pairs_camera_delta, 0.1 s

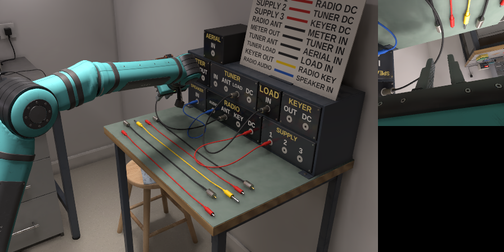R -98 -109 1488, -39 33 86, -84 24 -48, 27. Camera 688, -1 -89 -45

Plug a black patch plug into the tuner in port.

position x=-2 y=+1 z=-2 rotation rx=+0.0 ry=-1.0 rz=-1.2
